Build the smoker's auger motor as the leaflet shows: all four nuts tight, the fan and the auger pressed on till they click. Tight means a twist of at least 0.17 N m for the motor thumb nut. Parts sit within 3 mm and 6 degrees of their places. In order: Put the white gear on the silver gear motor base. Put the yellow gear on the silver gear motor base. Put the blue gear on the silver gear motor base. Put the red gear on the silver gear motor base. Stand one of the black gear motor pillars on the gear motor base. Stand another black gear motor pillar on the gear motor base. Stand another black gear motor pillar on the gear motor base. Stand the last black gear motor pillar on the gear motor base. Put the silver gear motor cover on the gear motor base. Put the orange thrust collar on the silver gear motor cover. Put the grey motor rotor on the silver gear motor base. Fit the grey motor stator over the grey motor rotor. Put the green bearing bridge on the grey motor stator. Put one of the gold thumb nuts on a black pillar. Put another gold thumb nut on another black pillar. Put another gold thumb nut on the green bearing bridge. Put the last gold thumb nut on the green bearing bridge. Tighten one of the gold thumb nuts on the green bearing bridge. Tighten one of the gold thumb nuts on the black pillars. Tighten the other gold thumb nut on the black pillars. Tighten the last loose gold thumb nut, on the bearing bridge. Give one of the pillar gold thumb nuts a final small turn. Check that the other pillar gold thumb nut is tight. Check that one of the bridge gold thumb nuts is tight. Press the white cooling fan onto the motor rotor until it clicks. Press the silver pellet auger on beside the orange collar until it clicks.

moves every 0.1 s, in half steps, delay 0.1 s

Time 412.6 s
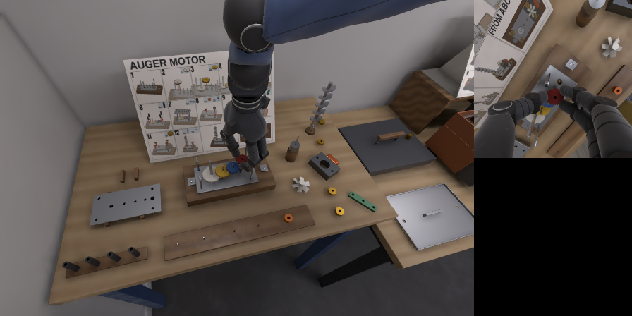C553 R506621343500600500571500430019t500480676i515521678m485522678e600486311

R499508498
R499510498
R499510498
R499508498
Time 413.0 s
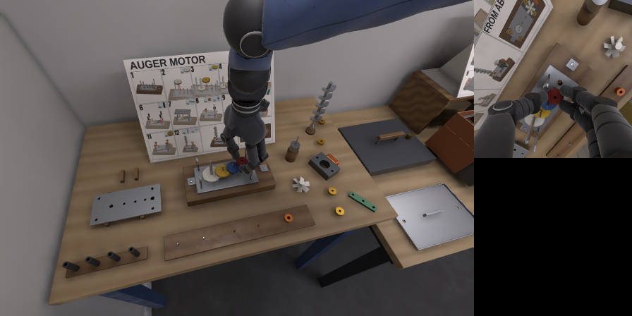C553 R506624343500600500571500430019t500480676i515521678m485522678e599488311

R499508498
R499508498
R499508498
R499506498
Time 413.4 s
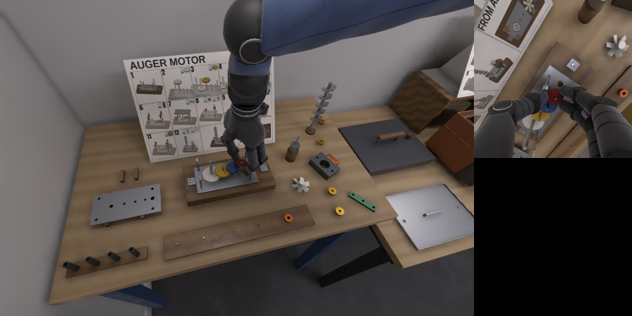C553 R506626343500600500571500430019t500480676i515521678m485522678e599490312

hold
R499496498
hold
hold
